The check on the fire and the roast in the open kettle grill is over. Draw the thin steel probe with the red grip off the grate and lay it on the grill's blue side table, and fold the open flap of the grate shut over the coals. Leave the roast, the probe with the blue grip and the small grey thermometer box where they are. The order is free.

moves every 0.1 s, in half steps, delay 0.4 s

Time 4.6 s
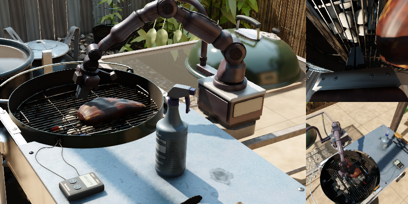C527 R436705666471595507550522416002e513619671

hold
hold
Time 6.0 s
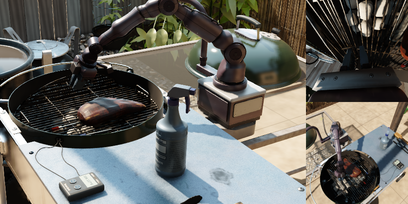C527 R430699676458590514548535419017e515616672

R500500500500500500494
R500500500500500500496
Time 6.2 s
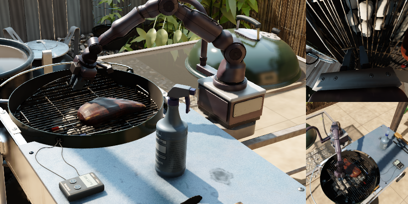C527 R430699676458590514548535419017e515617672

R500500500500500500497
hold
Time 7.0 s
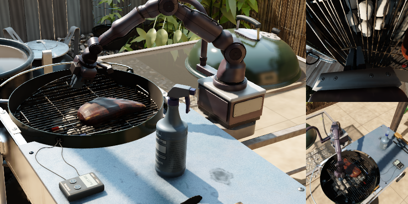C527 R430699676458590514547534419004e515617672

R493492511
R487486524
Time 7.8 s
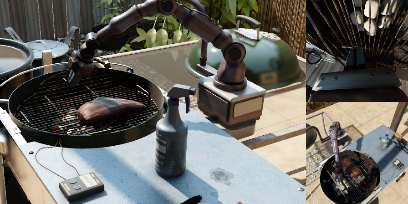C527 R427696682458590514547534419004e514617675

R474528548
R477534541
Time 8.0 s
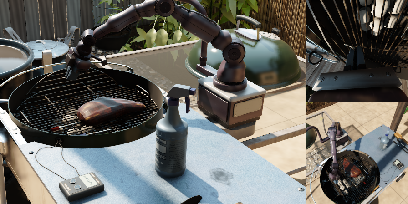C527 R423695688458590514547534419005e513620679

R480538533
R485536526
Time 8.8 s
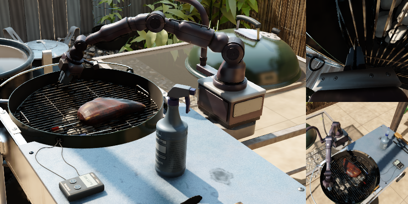C527 R414707703458590513549534420004e505638688

hold
R498500502500502500522
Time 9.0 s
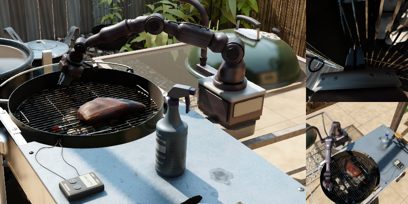C527 R414710703458590513549534420004e505640689

hold
R500500500
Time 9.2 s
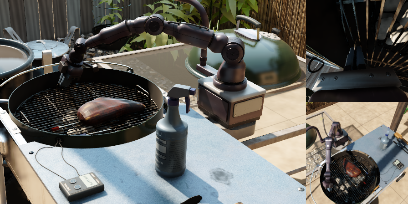C527 R414710703458590513549534420004e505641689

hold
R504494497
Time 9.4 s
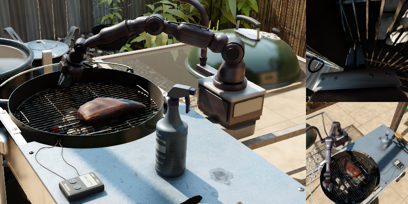C527 R414710703458590513549534420004e505641689

R508484497
R511466490504490499500
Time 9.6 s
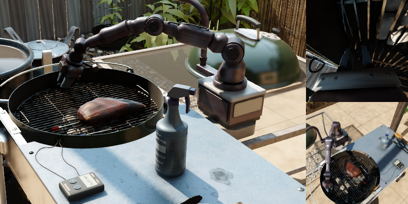C527 R414710704458590513548534419026e505641689

R512450480512472498500
R506444471520454497500
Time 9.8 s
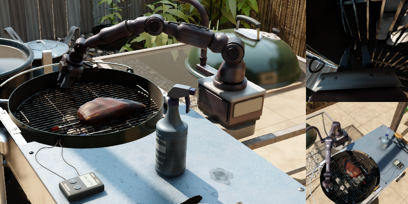C527 R414710704458590513548534419026e505641689

R499450466524440497500
R496458458527430494500
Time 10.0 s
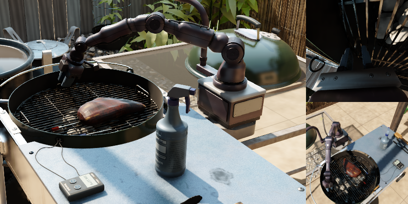C527 R415708703458590513549534420026e505639689

R500464452530428496500
R502470441530430498500
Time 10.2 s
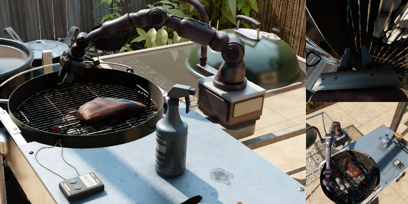C527 R416702701457589513559538429026e507634689

R505480433530430500500e511476494
R506486427533430502500
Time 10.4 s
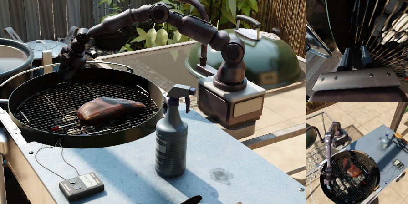C527 R416697697455589510574543448026e508630688

R508490424533430504500
R510494422533430502500
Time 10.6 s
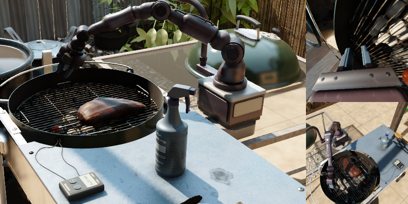C527 R416693691454588508585547475026e510627688

R510496422533430502500
R510496424533430504500
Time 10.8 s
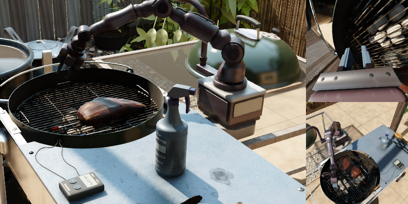C527 R417691684452587506588548503026e511624687

R510496424531430504500
R510498422533430504500
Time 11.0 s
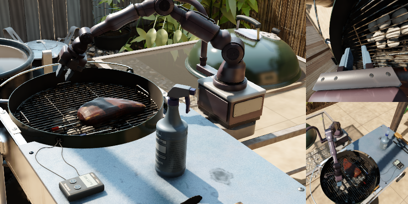C527 R417690678450586505584548524026e512622685

R512500420533432504500
R513506416533432506500
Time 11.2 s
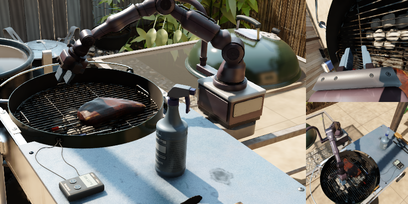C527 R419690668448585501571543556026e512621684

R513510414533432508500
R510514412535432507500
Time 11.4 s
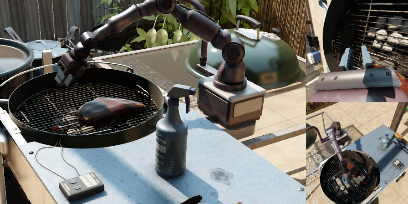C527 R420689660446584497553536577026e513620682

R512518412536432509500
R513522416534434510500
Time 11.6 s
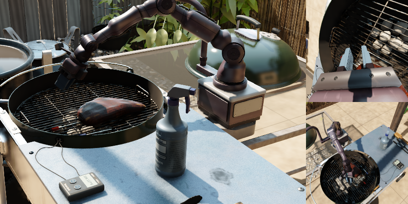C527 R421689651446584494531526592026e512620680

R512526420532438510500
R509524434526450511500
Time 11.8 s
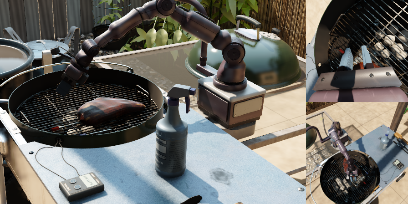C527 R423691641445583491506514599026e512621678

R506516455517466508500
R503508475510480503500
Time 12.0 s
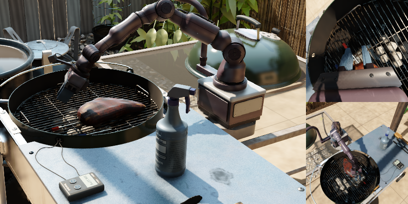C527 R424693632445583488480501598026e511623674

R501502490504492501500
hold
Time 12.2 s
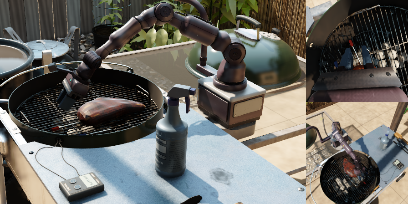C527 R426696624445582485460489591026e510625671

hold
hold
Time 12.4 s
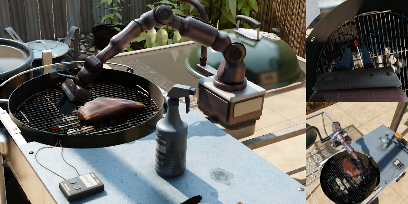C527 R426697620444582484451483585026e509627669

R494510499
R487520496
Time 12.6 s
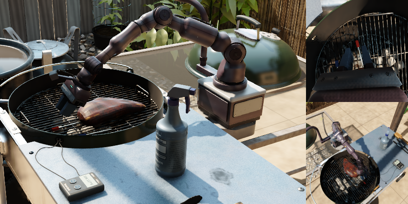C527 R426697619444582484449482584026e509628668

R479532493498498498500
R471540492
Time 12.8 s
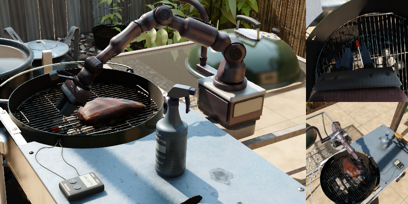C527 R426697619444581484449482584026e509627668

R471544492
R475538491
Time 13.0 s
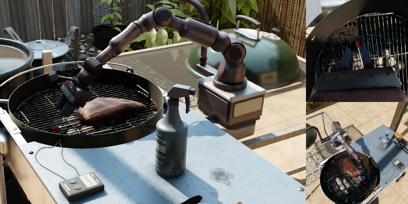C527 R425699619444582484449482584026e509628668

R481528494
R485520496
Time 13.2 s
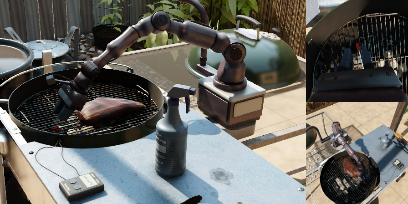C527 R423702618445582483448483584026e507632667

R492512497
hold
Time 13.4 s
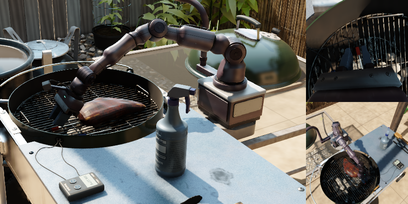C527 R420707617445582483448483584026e505638665

hold
R500498500500500500474
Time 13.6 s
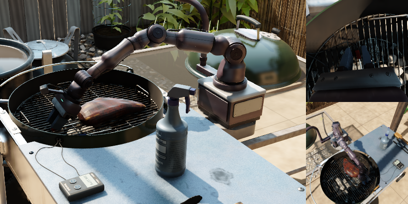C527 R418709617445582483448483584026e504643664

hold
hold
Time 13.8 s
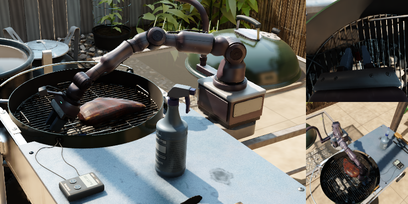C527 R417711616445582483448483584026e504645663

R500502500
hold
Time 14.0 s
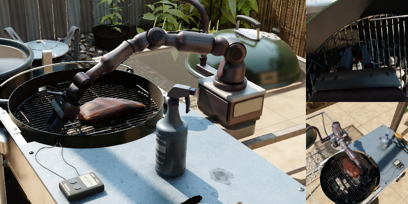C527 R417710616445582482448483584026e504645663

hold
R491498493500504502500
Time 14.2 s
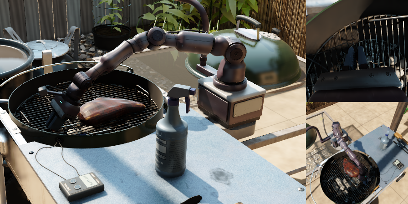C527 R417710616445582482448483584010e504645663

R480490487499508504500
R475474481497510504500
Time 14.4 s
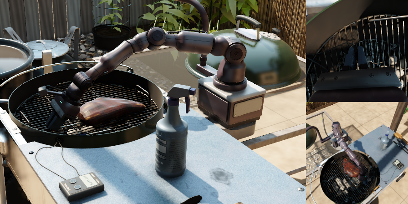C527 R417710616445582482448483584010e504645663

R478456483497510504500
R493438481498508502500
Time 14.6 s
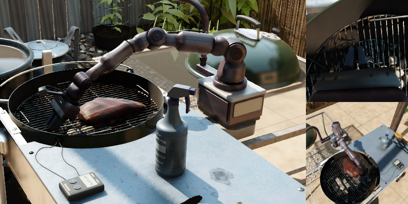C527 R417710616445582483448483584010e504645663

R513428474498508500500
R531436460496508499500
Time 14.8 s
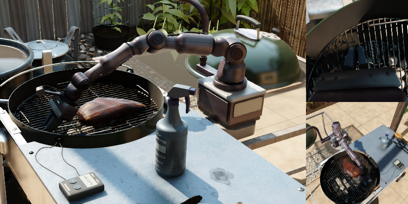C527 R415709614443581484452483586010e504648660

R541454446494510499500
R538470453494510499500
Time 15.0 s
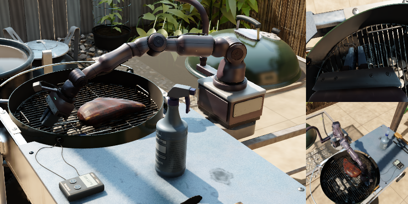C527 R413704612442580485455483588010e504649657

R526482468496506499500
R512492484498502498500
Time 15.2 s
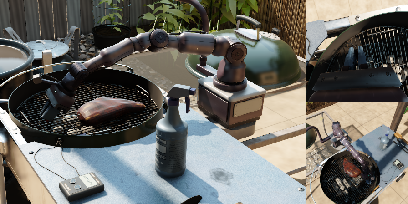C527 R415696609441580486458484589010e505645656

hold
hold
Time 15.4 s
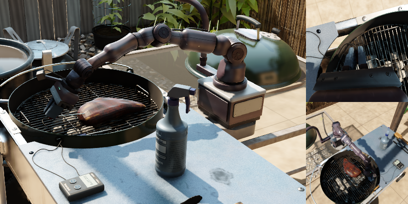C527 R419692603441580486461487591010e507639654

hold
R509500491498504500500
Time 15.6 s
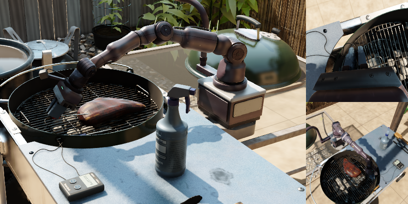C527 R422690601441580486462488592010e509637652

R519500477496508499500
R536498453492512497500
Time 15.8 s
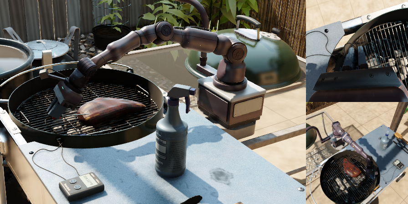C527 R422690600442580486462488592010e509636652

R550498435487518496500e516488470
R562498421485522496500
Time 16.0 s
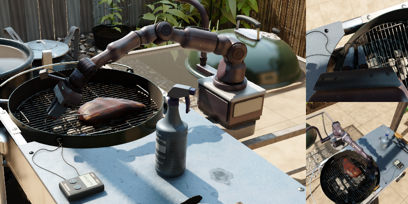C527 R422690600442580486463489592010e509637652

R567500414483524496500
R571500412483524494500
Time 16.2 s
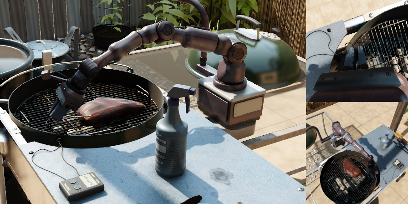C527 R425690597442580487466491594010e510636651

R569502412483524494500
R564508417485522496500
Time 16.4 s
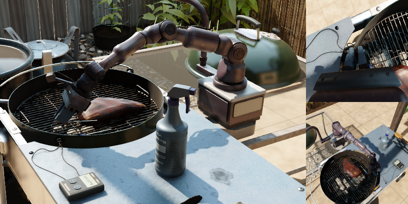C527 R431690590442580487473496596010e511634648

R560516423487520496500
R555524430489518495500
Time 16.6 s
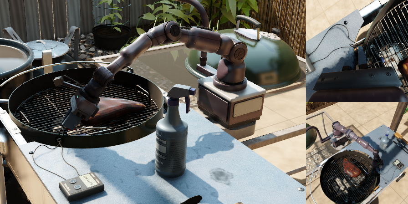C527 R438690580442580487481502598010e514633642

R550530437490516497500
R545536444490512497500
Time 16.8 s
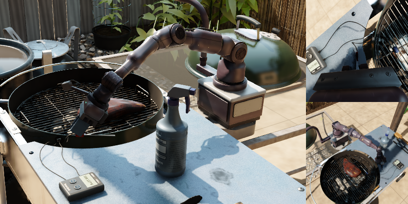C527 R445690571443581487490509599010e518633637

R538536453492510499500
R522532471496506499500
